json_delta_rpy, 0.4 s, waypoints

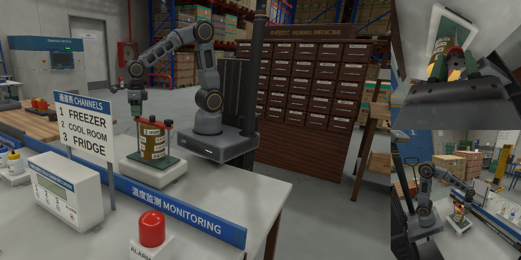R 393 -126 279, -1 0 -100, -67 -74 1, 37. Base. Camera 956 799 546, -68 -67 -31, -71 70 3

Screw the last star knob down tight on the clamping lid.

{"arm": {"position": {"x": 1.0, "y": 0.3, "z": -2.0}, "rotation": {"roll": 0.0, "pitch": 0.0, "yaw": -49.3}, "grip": 0.00}}
